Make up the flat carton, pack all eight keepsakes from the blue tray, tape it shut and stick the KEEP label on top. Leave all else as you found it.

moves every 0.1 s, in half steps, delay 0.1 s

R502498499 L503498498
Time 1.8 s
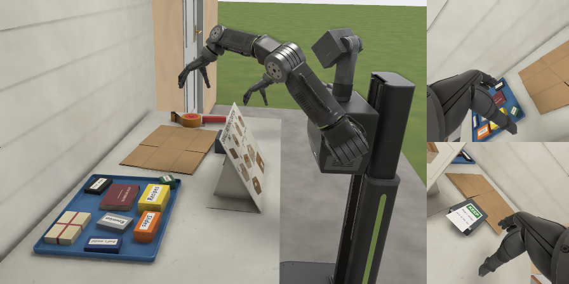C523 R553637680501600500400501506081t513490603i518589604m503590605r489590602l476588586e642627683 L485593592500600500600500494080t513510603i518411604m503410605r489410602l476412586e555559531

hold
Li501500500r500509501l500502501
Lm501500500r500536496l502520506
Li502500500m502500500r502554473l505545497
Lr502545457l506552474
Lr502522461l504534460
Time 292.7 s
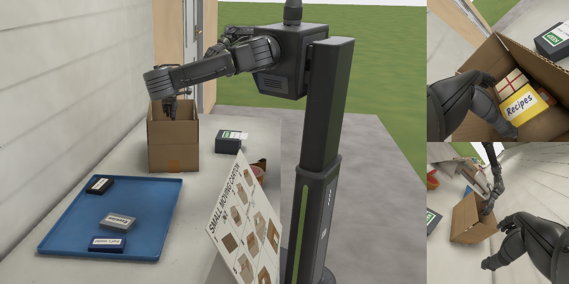C523 R501600713468593480454466418070t513498604i517580605m504581605r490582602l477582589e592561714 L461632624500599488511488401080t513515601i518407602m504407604r489406600l476408583e463573532

L467410413506460501500m500505502r500505502e524454411
L450450373508442504500t500495502m500504501r500505501e548464374
L441476350511430505500t500495502e567468363
L439492340511424505500t500484504i500507502m500504501r500503500e579466367
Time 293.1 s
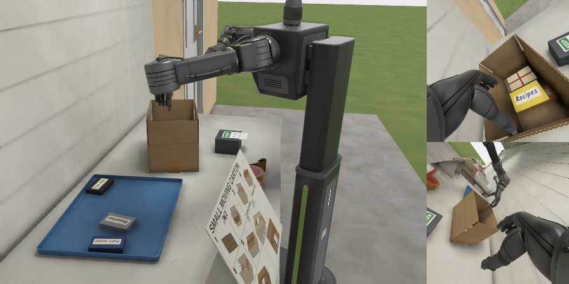C523 R501600713468593480454466418070t513498604i517580605m504581605r490582602l477582589e592561714 L454620607501600493538493408080t513509604i518413605m504412605r489412602l477415587e469567514

L437500338511422505500t500499500i500501500m500502500l499499500e585462379
L441510340508420504500l499500500
L445520342505418504500
L454534348502414503500
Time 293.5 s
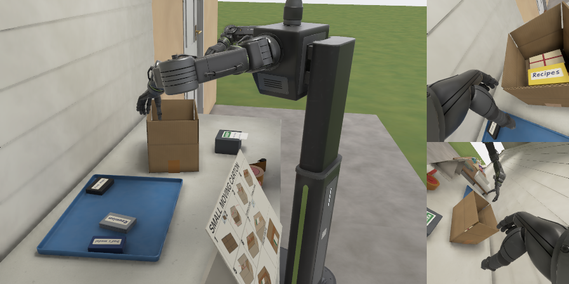C523 R501600713468593480454466418070t513498604i517580605m504581605r490582602l477582589e592562714 L444622581501600499575499434079t513507604i518415605m504414605r489414602l476415587e483560495

L462544355501412502500t500501500
L468554360500410503500
L471558363498410501500
L471558363498410501500
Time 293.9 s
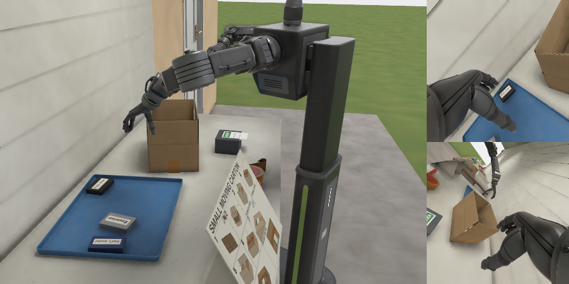C523 R501600713468593480454467418070t513498604i517580605m504581605r490582602l477582589e591562714 L438630558500600501598500478080t513508604i518414605m504414605r489414602l476415587e491556489

L471558363498410501500
L472560365498410501500
L471564368498410501500
L474570375498410501500
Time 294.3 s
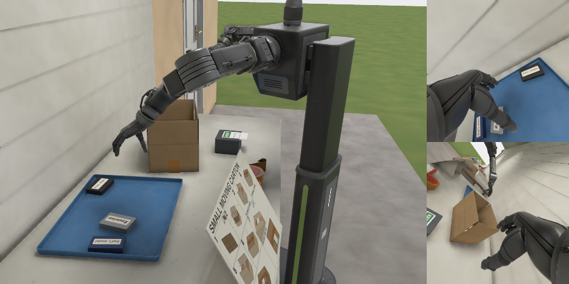C523 R501600713468593480454467418070t513498604i517580605m504581605r490582602l477582589e591562714 L432639535500600501596500529080t513508604i518414605m504414605r489414602l476415587e492556488

L476580384497410500500
L480590396497410500500
L480596404497410500500
L481600408497412500500
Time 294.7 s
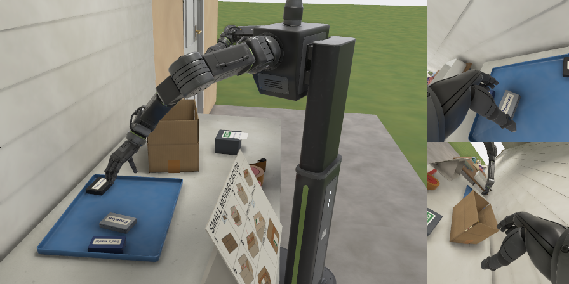C523 R501600713468593480454467418070t513498604i517580605m504581605r490582602l477582589e591562714 L428653517500600501569499572080t513508604i518414605m504414605r489414602l476415587e486562492

L482598414498416501500
L486586433498434501500e454552556
L494570457498454501500
L498544480
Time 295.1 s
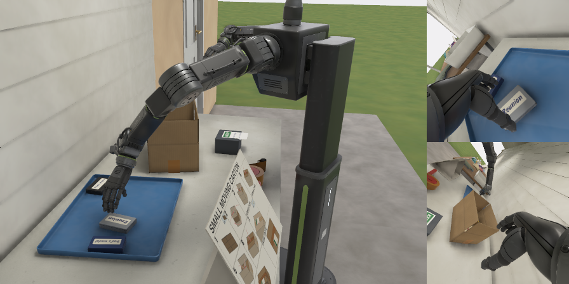C523 R501600713468593481454467418070t513498604i517580605m504581605r490582602l477582589e591561714 L426668505500600501535499594080t513508604i518414605m504414605r489414602l476415587e479570500

hold
hold
L502500499
hold
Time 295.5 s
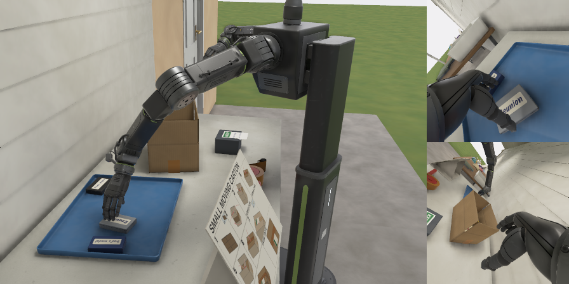C523 R501600713468593480454467418070t513498604i517580605m504581605r490582602l477582589e592561714 L425671504500600500531500595080t513508604i518414605m504414605r489414602l476415587e478572502

hold
L501516502
L501536502
L500552503500502500500
L500558503
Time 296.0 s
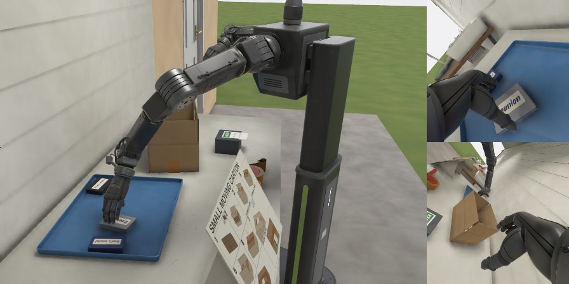C523 R501600713468593480454467418070t513498604i517580605m504581605r490582602l477582589e591561714 L425676504500600500531500595080t513508604i518414605m504414605r489414602l476415587e477575505

L500550503
L501536502
L503520500
hold
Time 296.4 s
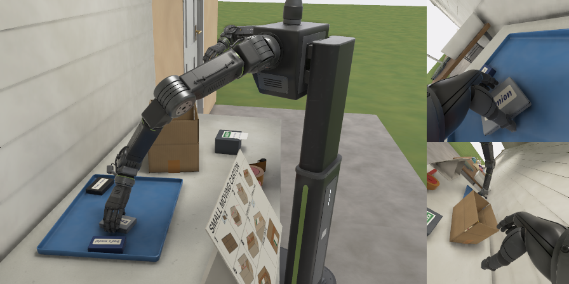C523 R501600713468593480454467418070t513498604i517580605m504581605r490582602l477582589e592561714 L425683505500600500532500595080t513508604i518414605m504414605r489414602l476415587e476580509

hold
Lt500497500i500504500m500503500r500503500l500497499
Lt500494500i500506500m500505500r500505500l500499500
Li500506500r500506500
Lt500495500i500506500m500505500r500506500l501503502
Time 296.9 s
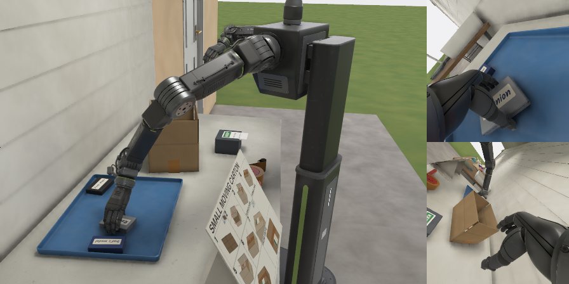C523 R501600713468593480454467418070t513498604i517580605m504581605r490582602l477582589e591561714 L425684505500600500532500595072t513503604i518419605m504418605r489417602l476413586e476580509

Lt500495500i500506500m500505500r500506500l500503502
Lt500494500i500506500m500505500r500506500l500503502
Lt500499500i500501500m500505500r500506500l500504502
Lm500505500r500501500
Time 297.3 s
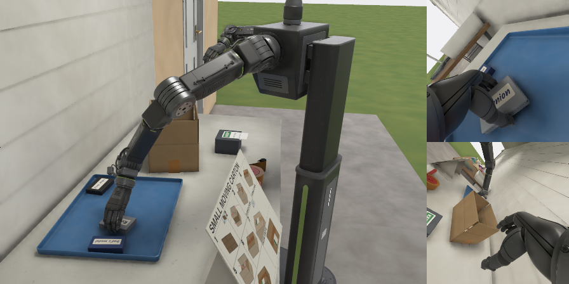C523 R501600713468593480454467418070t513498604i517580605m504581605r490582602l477582589e591561714 L425684505500600500532500595063t513500604i518424605m504423605r489424602l476416588e476580509

Lm500505500l500503501
Lt500489501i500506501m500501500r500501500l500506502
Lt501472499i500513500m500504500r500503500l500510502
Lt502459494i500520499m500508499r500505500
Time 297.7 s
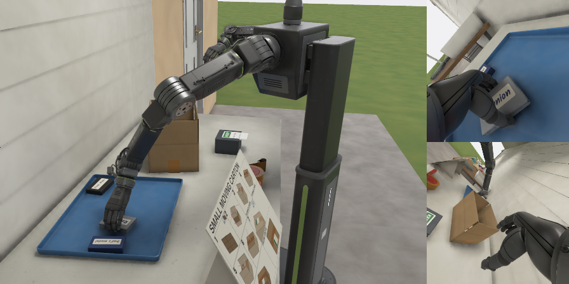C523 R501600713468593480454467418070t513498604i517580605m504581605r490582602l477582589e591561714 L425684505500600500532500595061t513499605i518425606m504425605r489425602l477424591e476580509

Lt502457491i499522497m500511498r501506500
Li499523497m500512498r501507500
hold
Lt501459491
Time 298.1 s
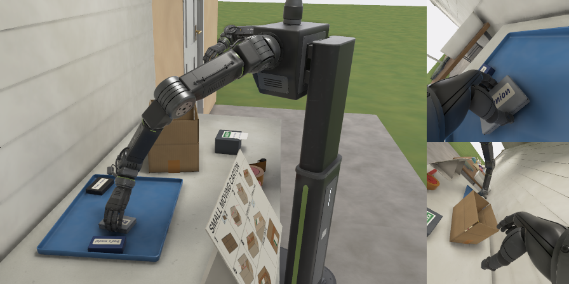C523 R501600713468593480454467418070t513498604i517580605m504581605r490582602l477582589e591561714 L425684505500600500532500595060t514497605i517425605m503425605r489425602l476427591e476580509

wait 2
L502474499
L503446500499502498500
L504416505499506498500
L507398513499512498500
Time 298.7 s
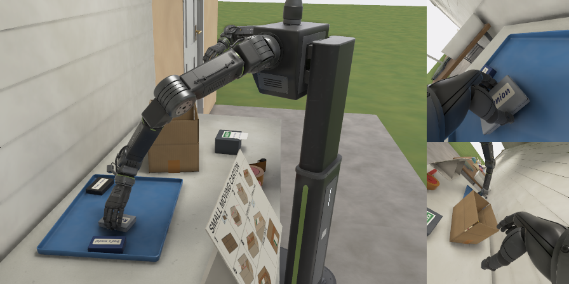C523 R501600713468593480454467418070t513498604i517580605m504581605r490582602l477582589e591561714 L425679505500600500533500595060t514497605i517425605m503425605r489425602l476428591e477576505

L509390533500532500500t500459491l501501501
L514392554500554500500
L518398573500572500500
L521402581500580500500
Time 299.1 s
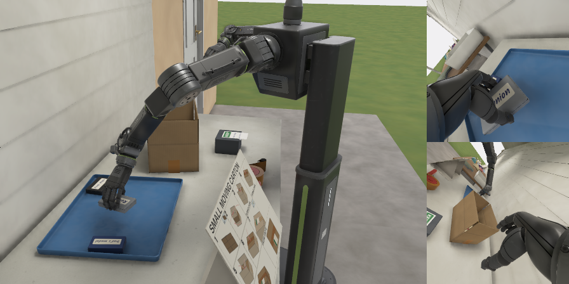C523 R501600713468593480454467418070t513498604i517580605m504581605r490582602l477582589e591561714 L426662511500600499551501586060t514497605i517425605m503425605r489425602l477427592e483565496

L523408587502582499500
L524412591502582499500
L526420597502584499500t499460491e535474473
L527426606502584499500e528482480
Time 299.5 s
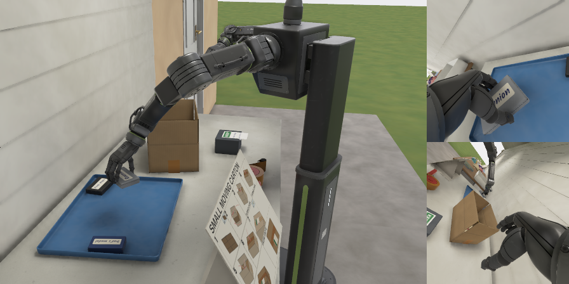C523 R501600713468593480454467418070t513498604i517580605m504581605r490582602l477582589e591561714 L430647525500600499584500555060t514497605i517425605m503425605r489425602l477427592e490558490

L529434615502584499500e516490488
L531440621502584499500e505494496
L530442624503584500500e497498500
L531444625503584500500e490504507
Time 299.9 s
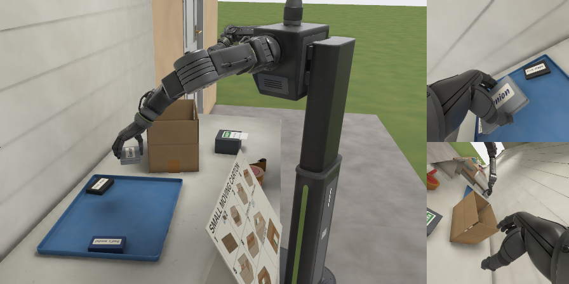C523 R501600713468593480454467418070t513498604i517580605m504581605r490582602l477582589e591562714 L433637541501600499599500516060t513498604i517425605m503425605r489425602l477427592e492557488

L531444625503584500500
L531446625502584499500
L532446630502584499500
L534450636502582499500
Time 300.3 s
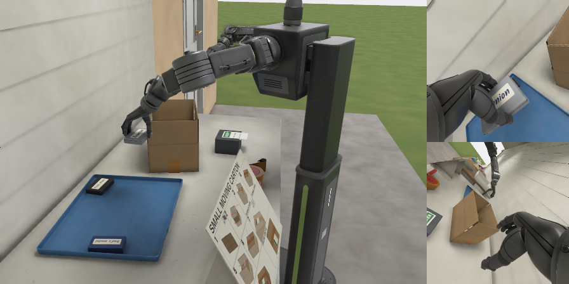C523 R501600713468593480454467418070t513498604i517580605m504581605r490582602l477582589e591562714 L438627564500600499593499464060t513498604i517425605m503425605r489425602l477427592e488558491

L535460645503576500500
L538472652503568500500
L539486657503560500500e419536593
L540494658502554499500e418534608
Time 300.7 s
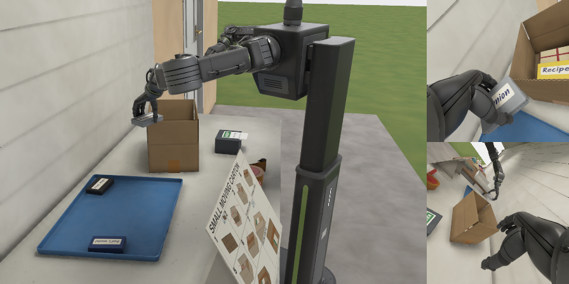C523 R501600713468593481454467418070t513498604i517580605m504581605r490582602l477582589e591562714 L444621588500600499570499429060t513498604i517425605m503425605r489425602l477427592e477563502

L540496658502550499500
L541496660500548500500
L541498660501548502500
L541498660503548500500i501522498r500506500l499501500
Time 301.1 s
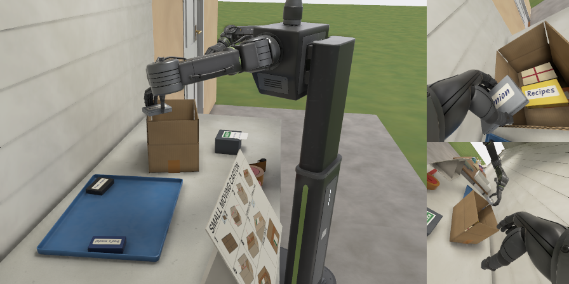C523 R501600713468593481454467418070t513498604i517580605m504581605r490582602l477582589e592561714 L450621614501600499547498412060t513498604i517425605m503425605r489425602l477427592e465569522

L541498660503548500500e462520649
L541502656503548500500e473514650
L535526635503542500500e487522635
L529556605503532500500t501459492l500502500e499532612
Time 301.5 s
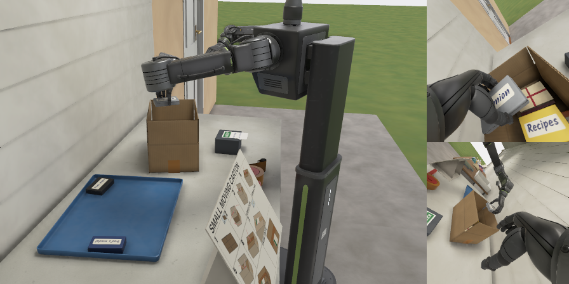C523 R501600713468593480454467418070t513498604i517580605m504581605r490582602l477582589e592561714 L456621640501600499522498402060t512498604i518425605m504425605r489425602l476427592e460572545

L520590565503520500500e508544573
L509616530
R501498494 L505632506
L503638498501500502500
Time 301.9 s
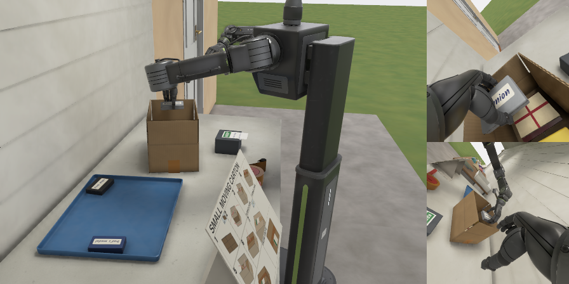C523 R501600713468593480454467418070t513498604i517580605m504581605r490582602l477582589e592561714 L459636652501600499510499400060t512498604i518425605m504425605r489425602l476428591e461580555

L502640496
L502636496
L501618494
L503594493
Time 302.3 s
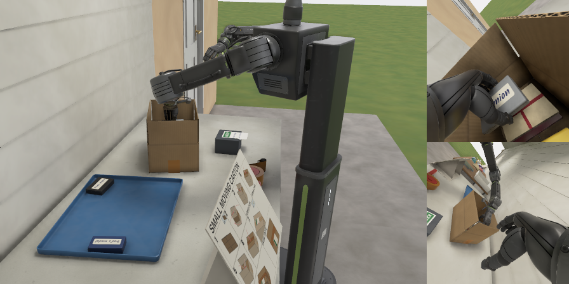C523 R501600713468593480454467418070t513498604i517580605m504581605r490582602l477582589e592561714 L459658652501600499510499400060t512498604i518425605m504425605r489425602l476428591e466590559

L502566496e517528520
L502546496e512518516
L502526496t502459492i499522498
hold
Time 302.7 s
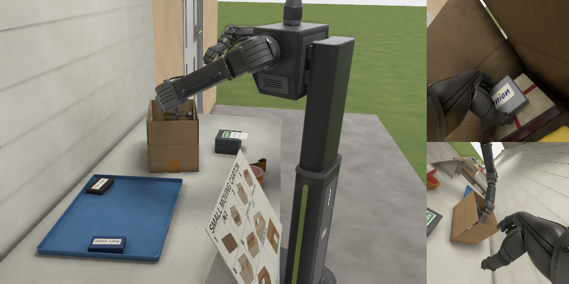C523 R501600713468593480454467418070t513498604i517580605m504581605r490582602l477582589e592561714 L459670651501600499510499400060t512498604i518425605m504425605r489425602l476428591e468594561

hold
L500500497
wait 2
Lt501479499i500512500m500506500r500503500l501500500
Lt499500500i500501500m500501500r500501500l501500500
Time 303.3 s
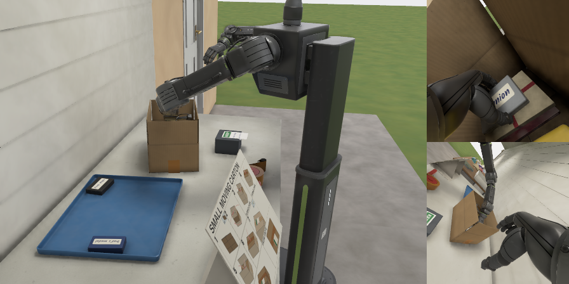C523 R501600713468593480454466418070t513498604i517580605m504581605r490582602l477582589e592562714 L459671651500600499510499401060t513498605i518425605m504425605r489425602l476428591e468594561

Lt500501500i500499500m500499500r500499500l500499500
Lt500501500i500498500m500498500r500498500l499498500
Lt500501500i500497500m500497500r500497500
Lt500501500i500497500m500497500r500497500l500497500
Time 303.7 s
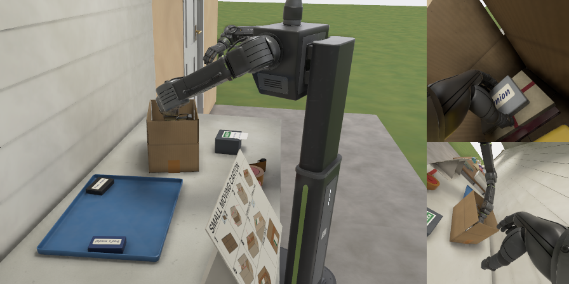C523 R501600713468593480454466418070t513498604i517580605m504581605r490582602l477582589e592562714 L459671651500600499510499401065t513501604i518423605m504423605r489423602l476426591e468594561

Lt500506500i500493500m500493500r500493500l500491497
Lt500504500i500495500m500495500
Lt500502500
hold
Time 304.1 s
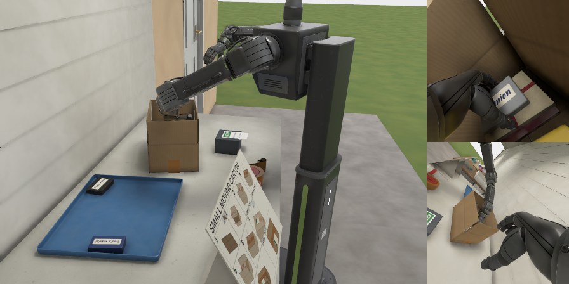C523 R501600713468593480454466418070t513498604i517580605m504581605r490582602l477582589e592562714 L459671651500600499510499401076t513505604i518417605m503417605r489417602l476417589e468594561

L500488497t500499500
L500468497l501500500
L500438497
L502410496501500502500
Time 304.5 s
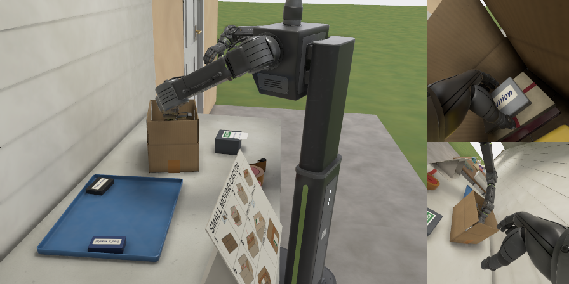C523 R501600713468593480454466418070t513498604i517580605m504581605r490582602l477582589e592562714 L458667651500600499510499401075t513504604i518417605m503417605r489416602l477417588e467593560

L503382498
L502360496e471434477
L500348497e472428481
L503342498e474424484
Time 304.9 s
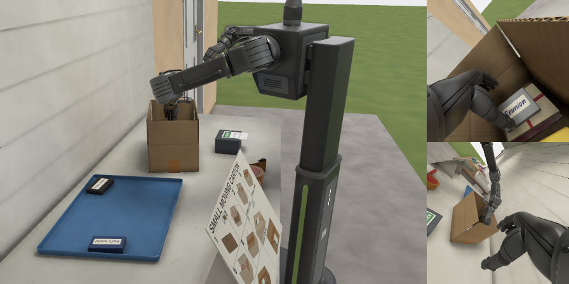C523 R501600713468593480454466418070t513498604i517580605m504581605r490582602l477582589e592561714 L458646651499600500510500401075t513504604i518417605m503417605r489416602l477417588e463583555

L497348485500498497500t500505499i500495499m500495500r501495500l499496498e478428474
L486364461500490497500t500511496i500489496m500489497r501489498l500495497
L472398424499480498500t500515494i500485493m500485494r500485494l500490493
L455440387499470498500t502516492i500485491m500487493r500485492l500488491
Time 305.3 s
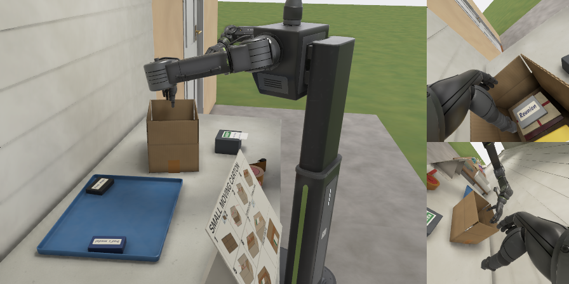C523 R501600713468593480454466418070t513498604i517580605m504581605r490582602l477582589e592561714 L457623646500600500515501401080t513514601i518408602m503407603r490406600l477413586e460572548

L441474357499464498500t500511494m500489494
L435492342499460498500t499506496
L435500338499458498500i500498499m500497498l499496496
L435502338500456500500
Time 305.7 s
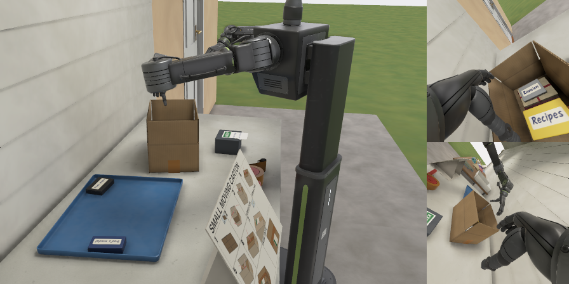C523 R501600713468593480454466418070t513498604i517580605m504581605r490582602l477582589e592562714 L447620622500600500536501407080t513524596i518397595m503397597r490396594l476402578e464569526

L434502340500456500500
L433502339499456498500
L435502338497456500500
L437504338497458500500
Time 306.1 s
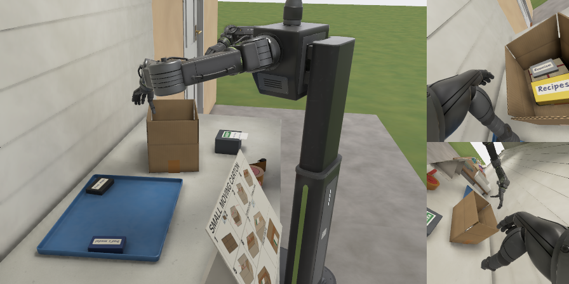C523 R501600713468593480454466418070t513498604i517580605m504581605r490582602l477582589e592562714 L435620596500600501558501419080t512524595i518397596m503397597r490396594l476402578e473565506

L445510338498458501500
L456522337500458500500
L467532334500460500500
L477542334499460498500
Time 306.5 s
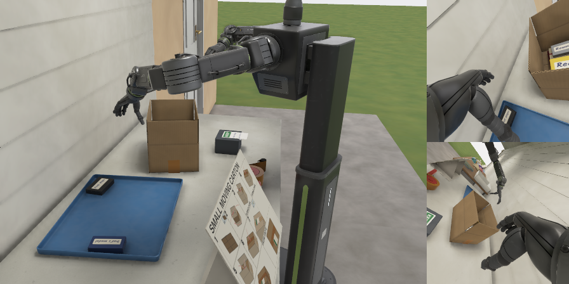C523 R501600713468593480454466418070t513498604i517580605m504581605r490582602l477582589e592562714 L427624569500600501576501435080t512524595i518397596m503397597r490396594l476402578e485559493

Re496500498 L482548335497462500500e560474454
L485550336498462501500e557480459
L486550337498462501500
L486550337500460500500
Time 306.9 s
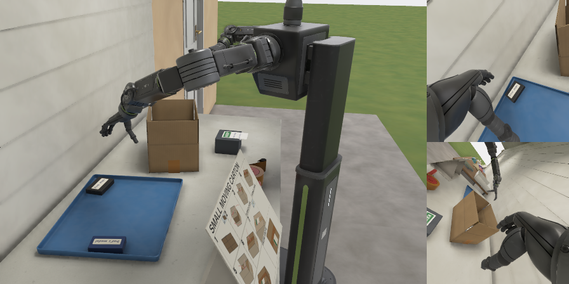C523 R501600713468593480454467418070t513498604i517580605m504581605r490582602l477582589e591561714 L424632542500600501588500453080t512524595i518397596m503397597r490396594l476402578e495555486

L488550336500460500500
L488552336498462501500
L490558339498464501500
L498568344497466500500
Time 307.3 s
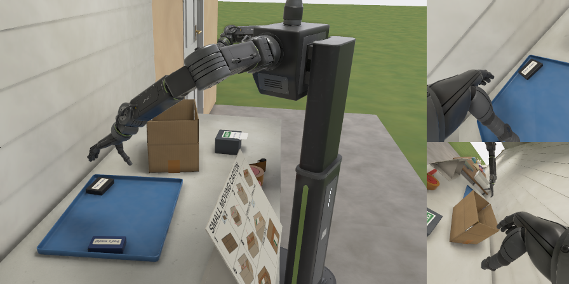C523 R501600713468593480454467418070t513498604i517580605m504581605r490582602l477582589e591561714 L422641516500600501596500473080t512524595i518397596m503397597r490396594l476401577e499553484

L505576353498470501500
L512584366498474501500
Re498500501 L513588375498478501500e454526528
L515592378498480501500e447544533
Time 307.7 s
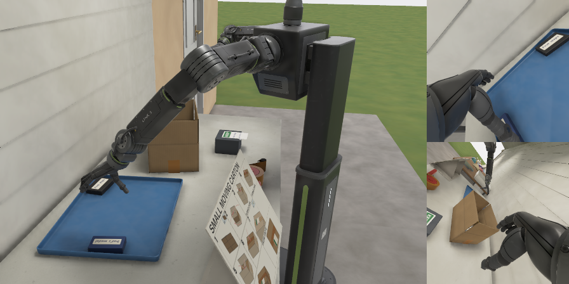C523 R501600713468593480454467418070t513498604i517580605m504581605r490582602l477582589e591561714 L423655493500600501599500489080t512524595i518397596m503397597r490396594l476401577e495555486

L518590388499482498500
L514580416500486500500
L508562450
L504538478498496501500
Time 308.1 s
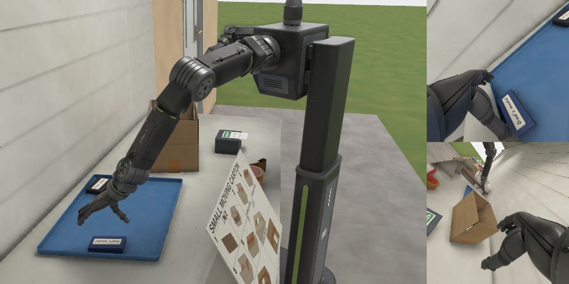C523 R501600713468593481454467418070t513498604i517580605m504581605r490582602l477582589e591562714 L425668477500600501600500497080t512524595i518397596m503397597r490396594l476401577e488564491

hold
L502504499
hold
hold
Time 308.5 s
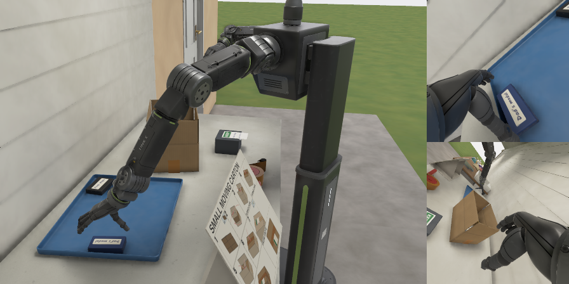C523 R501600713468593480454467418070t513498604i517580605m504581605r490582602l477582589e591562714 L425671476500600500600500498080t512524595i518397596m503397597r490396594l476401577e487567492

L503518500500498500500
L504538502500496500500
L504556502
L502562503498496501500
L501554502
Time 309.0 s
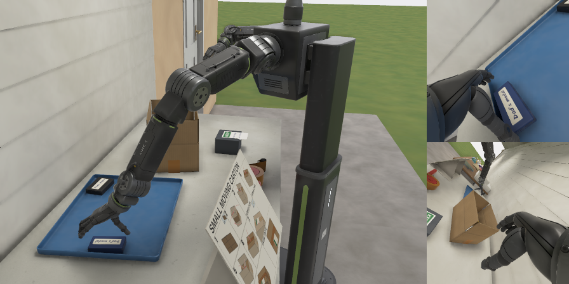C523 R501600713468593480454467418070t513498604i517580605m504581605r490582602l477582589e591562714 L425677476500600500600500500080t512524595i518397596m503397597r490396594l476401577e485574496

L501540502
L501522502500498500500
hold
hold
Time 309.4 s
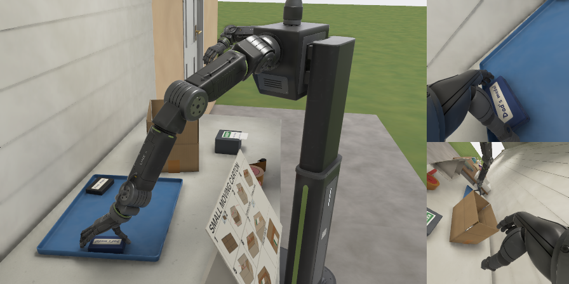C523 R501600713468593480454467418070t513498604i517580605m504581605r490582602l477582589e591562714 L425684477500600500600500501080t512524595i518397596m503397597r490396594l476401577e484580499

L502498499t500497502i500503502m500502502r500504502l500503502
Lt500495503i500505503m500504503r500506504l500505504
Li500505503m500505503l500505504
Li500504503m500505503r500505503l500506504
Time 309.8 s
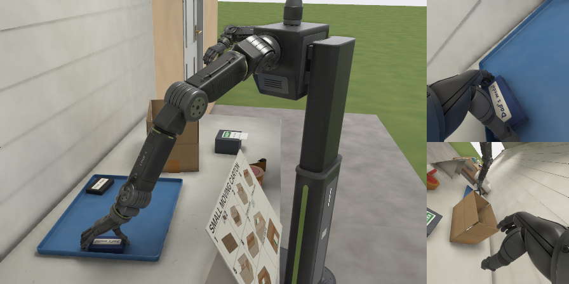C523 R501600713468593480454467418070t513498604i517580605m504581605r490582602l477582589e591562714 L425684477500600500600500501080t512522597i518401598m503399599r490400597l477407582e484580499

Lt501503498i500504502m500505503r500505503l500507505
Li500504503m500504503r500505503
Li500505503m500504503r500505503l499504502
Lt500501499i500502502m500505503r500505502
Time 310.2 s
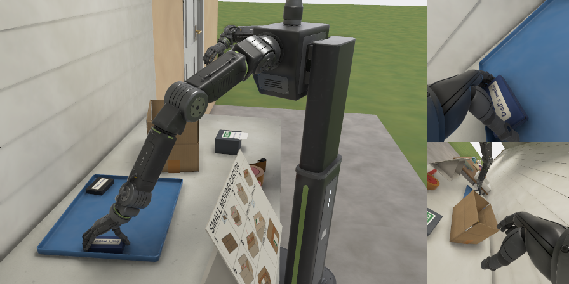C523 R501600713468593480454467418070t513498604i517580605m504581605r490582602l477582589e591562714 L425684477500600500600500501080t513523596i518404601m503405602r490406600l477415587e484580499

Li500499499m500505503r500505501l500499500
Lm500506501r500505501
Lm500506500r500499500l500498499
Li500501500m500501500r500502501
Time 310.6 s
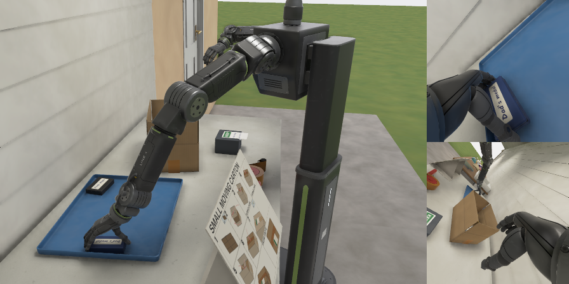C523 R501600713468593480454467418070t513498604i517580605m504581605r490582602l477582589e591562714 L425684477500600500600500501080t513524595i518405601m503410605r490411602l477415587e484580499

Lt499488506i500508503m500503501r500503501
Lt500474509i499516505m500508502r500505501
Lt501464510i499520505m500513502r500506501
Lt501467507m500515501r500508502
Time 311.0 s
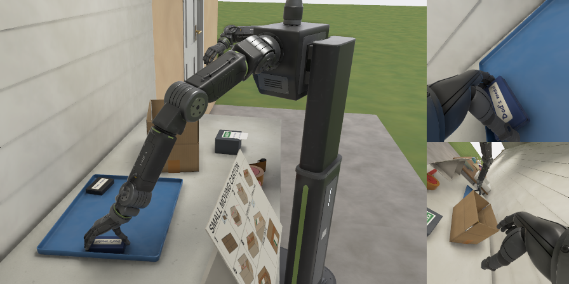C523 R501600713468593480454467418070t513498604i517580605m504581605r490582602l477582589e591562714 L425683477500600500600500501080t514520598i518409602m503410605r489410602l476414587e484580499

Lt500469506i500519504m500516501r501509502
L500502500498500501500t499469506r501509502
Lt497470505m501516501
hold
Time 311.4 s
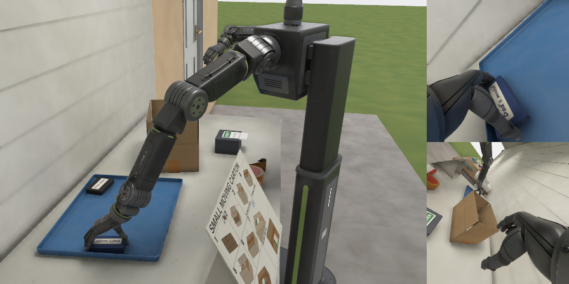C523 R501600713468593480454467418070t513498604i517580605m504581605r490582602l477582589e591562714 L426683477501600500600499501080t515518600i517409602m503410605r489410602l476414587e484579498

hold
Lt496471505r501510502
L499490498
L499468498
L498440501t495472505m501517501
